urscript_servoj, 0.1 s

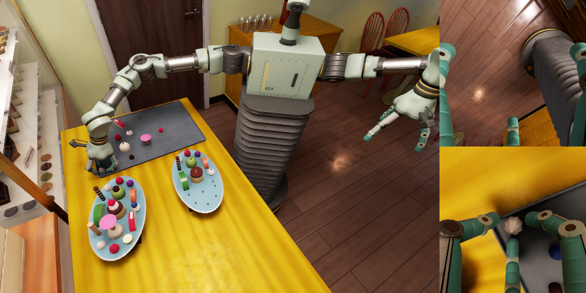R joints 85 76 -101 64 -115 74 -9, 457 -702 24, 18 -21 -96, -92 32 -24, 37, tips 0 -27 146, 23 13 146, -22 13 146. L joints 130 59 -102 112 -109 130 -62, 392 311 311, 0 0 -100, 35 -94 0, 142, tips 0 82 147, 71 -41 147, -71 -41 147. Torso joints 334. Base. Camera 939 -186 766, -67 -4 -74, -11 99 4
servoj([1.4822, 1.3261, -1.7666, 1.1178, -2.0124, 1.2843, -0.1559]) # right
rq_move(189) # right
set_thumb([0.000, -0.027, 0.146]) # right
set_index([0.023, 0.013, 0.146]) # right
set_middle([-0.022, 0.013, 0.146]) # right
servoj([2.2646, 1.0222, -1.7722, 1.9477, -1.9066, 2.2621, -1.0811]) # left
rq_move(0) # left
set_thumb([0.000, 0.082, 0.147]) # left
set_index([0.071, -0.041, 0.147]) # left
set_middle([-0.071, -0.041, 0.147]) # left
set_torso([0.334])
set_base([0.000, 0.000, 0.0000])

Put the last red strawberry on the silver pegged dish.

servoj([1.4778, 1.3236, -1.7668, 1.1135, -2.0102, 1.2803, -0.1557]) # right
rq_move(195) # right
set_thumb([0.000, -0.024, 0.146]) # right
set_index([0.020, 0.011, 0.146]) # right
set_middle([-0.020, 0.012, 0.147]) # right
servoj([2.2640, 1.0209, -1.7723, 1.9464, -1.9065, 2.2619, -1.0810]) # left
set_base([0.000, 0.000, 0.0001])
